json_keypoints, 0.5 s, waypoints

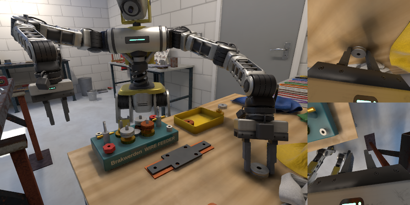R 487 -250 111, 0 0 -100, 51 -86 0, 33. L 657 310 16, 36 -10 -93, 25 97 0, 43. Base. Camera 1008 39 327, -95 3 -32, 5 100 -5
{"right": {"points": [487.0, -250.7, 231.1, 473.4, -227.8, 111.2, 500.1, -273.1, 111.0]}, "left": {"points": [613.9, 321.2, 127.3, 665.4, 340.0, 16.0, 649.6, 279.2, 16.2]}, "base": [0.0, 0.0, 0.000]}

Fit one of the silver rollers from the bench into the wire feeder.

{"right": {"points": [501.9, -275.0, 231.0, 488.3, -252.1, 111.0, 515.0, -297.3, 110.9]}, "left": {"points": [586.3, 255.6, 160.7, 634.2, 276.1, 49.4, 627.7, 223.7, 49.5]}, "base": [0.1, 0.0, 0.000]}
